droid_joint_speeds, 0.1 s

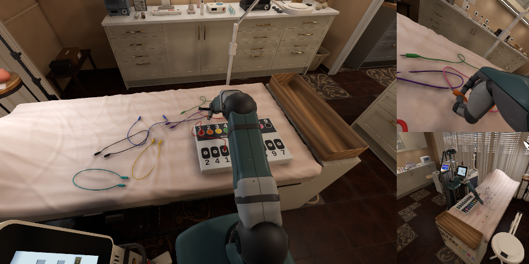R joints 8 63 71 7 17, 780 -81 30, 7 17 -98, 93 -37 1, 0, tips 20 33 107, 19 53 109, 7 45 63. Torso joints 620. Base. Head -12 49. Camera 16 156 798, 64 -14 -75, -21 -98 0

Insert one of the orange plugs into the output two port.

[0.06, -0.33, 0.03, 0.21, -0.20, 1.00, 0.000, 0.000, 0.000, 0.000, 0.000, 0.000, 0.000, 0.000, 0.000, 0.000, 0.000, 0.000, 0.00, 0.00, 0.00]
